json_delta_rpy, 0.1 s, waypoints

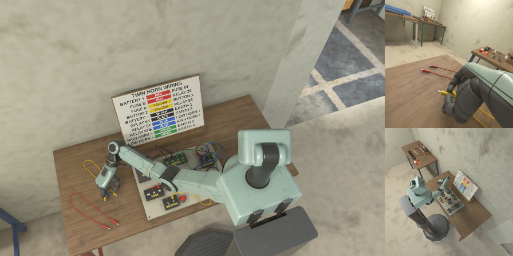R 461 453 37, -29 -6 -96, -40 91 7, 0, tips 23 42 128, 25 65 131, 8 53 80, -14 50 72. Base. Camera -249 327 1574, 51 -22 -83, -35 -93 3

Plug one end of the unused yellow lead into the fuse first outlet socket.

{"arm": {"position": {"x": 0.0, "y": -2.4, "z": 4.8}, "rotation": {"roll": 0.3, "pitch": -0.4, "yaw": -1.5}, "grip": 0.01, "thumb": {"thumb_x": 0.1, "thumb_y": 3.4, "thumb_z": -1.7}, "index": {"index_x": 0.0, "index_y": -4.0, "index_z": -2.0}, "middle": {"middle_x": 0.0, "middle_y": 0.0, "middle_z": 0.3}, "ring": {"ring_x": 0.0, "ring_y": 0.0, "ring_z": -1.0}}}
